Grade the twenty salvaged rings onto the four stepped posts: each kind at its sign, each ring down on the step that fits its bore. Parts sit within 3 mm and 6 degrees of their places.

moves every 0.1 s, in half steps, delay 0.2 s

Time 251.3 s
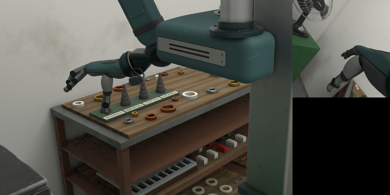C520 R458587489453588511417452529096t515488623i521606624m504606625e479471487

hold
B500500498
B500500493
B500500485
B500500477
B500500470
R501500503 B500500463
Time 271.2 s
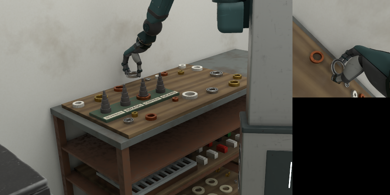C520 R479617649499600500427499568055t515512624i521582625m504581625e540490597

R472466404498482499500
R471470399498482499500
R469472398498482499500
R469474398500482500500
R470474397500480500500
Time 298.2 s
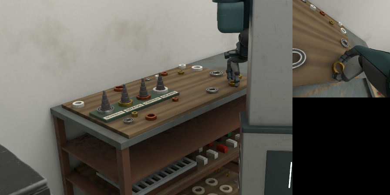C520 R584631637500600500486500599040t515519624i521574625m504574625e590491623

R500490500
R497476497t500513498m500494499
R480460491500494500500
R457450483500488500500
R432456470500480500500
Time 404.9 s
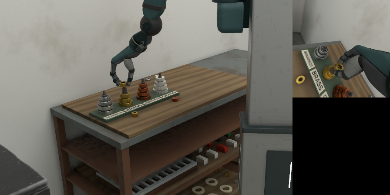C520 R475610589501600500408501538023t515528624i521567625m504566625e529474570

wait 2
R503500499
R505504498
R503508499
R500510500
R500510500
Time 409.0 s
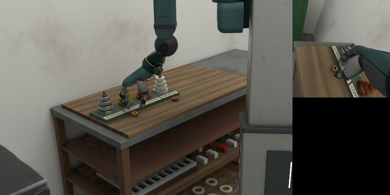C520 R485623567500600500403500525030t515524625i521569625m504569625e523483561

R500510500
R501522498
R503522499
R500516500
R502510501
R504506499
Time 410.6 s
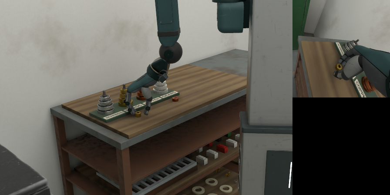C520 R488630566500600500403500525030t515524625i521569625m504569625e521489561

hold
R500500500
Rt500505500i500494500m500495500
Ri500490500m500490501
Rt500505500i500495500m500496500
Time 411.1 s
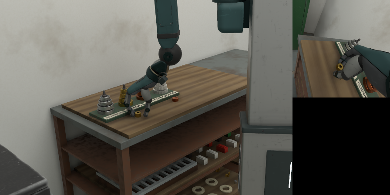C520 R488631566500600500403500525028t515525625i521568625m504568625e521490561

Rt500505500i500495500m500495500
Rt500505500m500497500
Rt500501500i500499500m501500500
Rt500505498i500497499m500499499
Rt501510496i499494497m500498498
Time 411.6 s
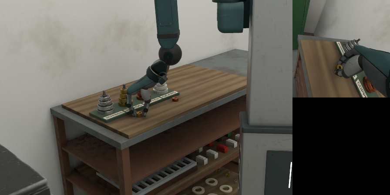C520 R488631566500600500403500525016t515530625i521561626m504561626e521490561

R500498500t501513496i499492497m500496498
R499488502
R499474502t500509498m501496499
R497452508500502500500t500507499i500494499
R492432516t500507498
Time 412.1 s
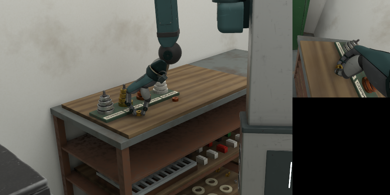C520 R488628566500600500403500525013t516532624i521560625m504562625e521487561

R482422534500506500500i500495499
R472422550500510500500
R465432564500512500500
R460444573500512500500
R464466568501510498500
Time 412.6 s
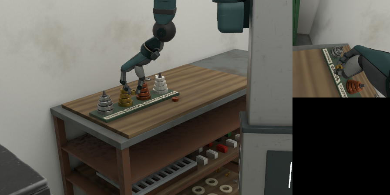C520 R482609576500600500405500532014t516532624i522560625m504561625e529470565

R470484557500508500500t500509498i499495498
R481504536500506500500
R492516518t501510497i499494498
R497512508
hold
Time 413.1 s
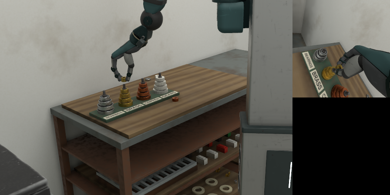C520 R475606588500600500408501538014t515532624i521560625m504561625e531470570

Rm500496498
hold
hold
R501502496
R502504494
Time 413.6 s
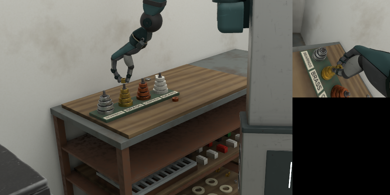C520 R475606589500600500408500538013t516532624i521560625m504561625e530471570

R501508496
R500510500
R500510500
R500510500t500511497i500493497
R503510499
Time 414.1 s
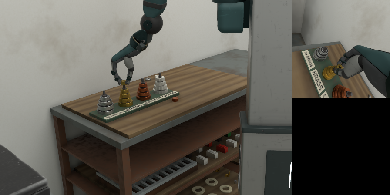C520 R475609588500600500407500538013t516532624i521560625m504561625e530473570

R502510501
R500510500i499493498m500495498
R500510500
R500506500
hold
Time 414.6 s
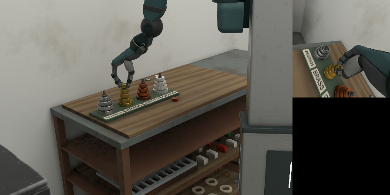C520 R475612588500600500407500538013t515532624i521560625m504561625e529475570

hold
Rt501509498i500495499m500497499
Rt500503499i500498499m500499499
Rt500499500i500501500m500501500
Rt500497500i500503500m500503500
Rt500497500i500503500m500503500
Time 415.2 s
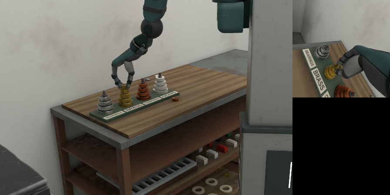C520 R475612588500600500407500538015t515531624i521560625m503562625e528475570

hold
Rt500499500i500503500
Rm500501500
Rt500496500i500506500m501505500
R500490500
R502478501t500496500i500505500m500505500
R508464501
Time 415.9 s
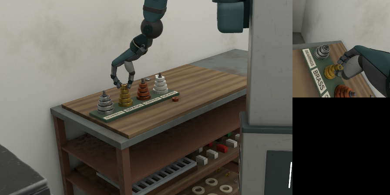C520 R475612588500600500407500538025t515527624i521567625m504567625e529475570

R520460503500502500500
R541472510500506500500t500499500
R562492515500508500500
R582512520500512500500
R591524523500514500500
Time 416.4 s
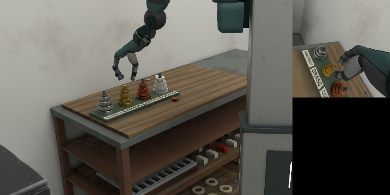C520 R481604589500600500409500541032t515524624i521571625m504571625e533467571

R598532523500516500500
R598534523500516500500
R597536525501518498500
R593538526501518498500
R579546521501516498500
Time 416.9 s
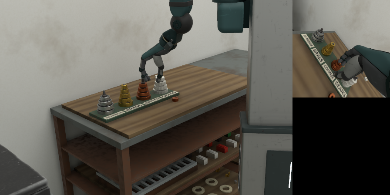C520 R506611595499600500415499553032t515524624i521571625m504571625e537471582

R562548515500512500500
R537540511500508500500
R517528506
R507514505
hold
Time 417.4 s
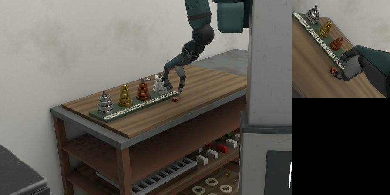C520 R522622599500600500422500562032t515524624i521571625m504571625e538483591

R502500501500500500500
hold
R500502500
R500514500
R501526498
R498524499
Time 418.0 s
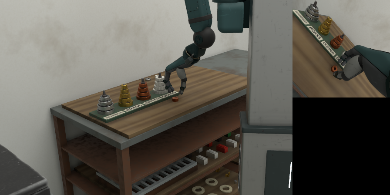C520 R522624599500600500422500562032t515524624i521571625m504571625e538485592

R500518500
R501510498
R503506497
R506504494
R511502493
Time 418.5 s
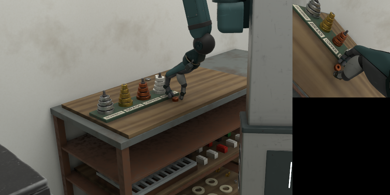C520 R522629599500600500422500562032t515524624i521571625m504571625e537489592

R511500493
R508500494
hold
hold
R498504499
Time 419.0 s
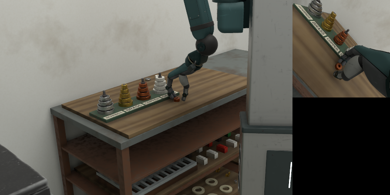C520 R524629597500600500422500562032t515524624i521571625m504571625e537490593

R497506501
R497506501
R499504502
hold
hold
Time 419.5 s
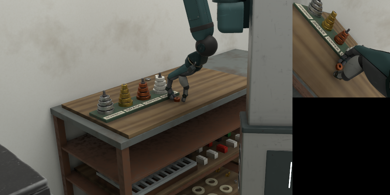C520 R524631597500600500422500562032t515524624i521571625m504571625e536491593

Rt500505500i500495500m500495500
Rt500501500i500499500m501500500
Rt500505499i500497499m501499500
Rt500504500i500495500m500496500
Rt500503500i500496500m500496500
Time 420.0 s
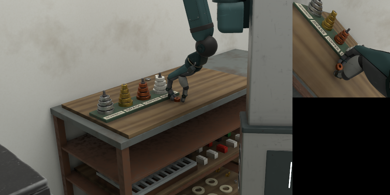C520 R524631598500600500422500562028t515526624i521568625m504569625e536491593

Rt500502501m500496501
Rt500503500i500496500m500496500
Rt500503500m500495500
Rt500502500i500499500m500499500
Rt500507498i499498499m500499499
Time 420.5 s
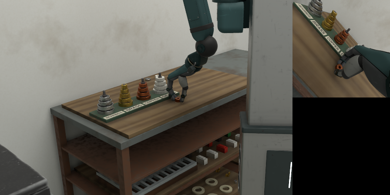C520 R524631598500600500422500562018t515530624i522563625m504563626e536491593

Rt501512496i499495498m500497498
Rt501512496i499494498
R500498500t501511497i500492498m500494498
R500490500
R498478499
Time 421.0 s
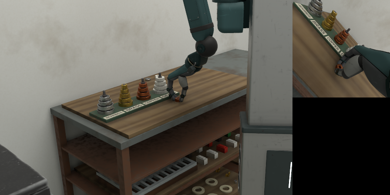C520 R524631598500600500422500562015t516533624i521562625m504564625e536491593

R491460501500498500500
R482442504
R466434507500496500500
R448432510500494500500
R432436513500492500500
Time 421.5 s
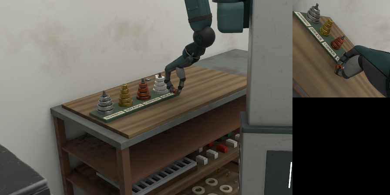C520 R520619598500600500421500561015t515532624i521561625m504563625e538478589

R421444513500490500500
R417454514500490500500
R419462514500492500500
R430478512500494500500
R446496509500496500500
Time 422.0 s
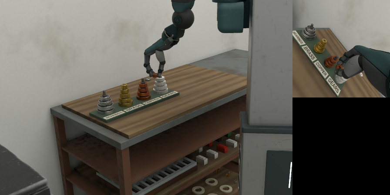C520 R499605602500600500416500554015t515532624i521561625m504563625e539466581

R468510506500498500500
R487516502
R496510499
hold
hold
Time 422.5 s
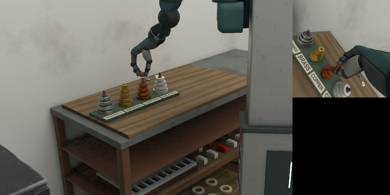C520 R491606604500600500415500552015t515532624i521561625m504563625e537468580

R500500500
hold
R501502496
R502504494500498500500
R501508496
R501510498t500511497i499494498m501496499
R500510500
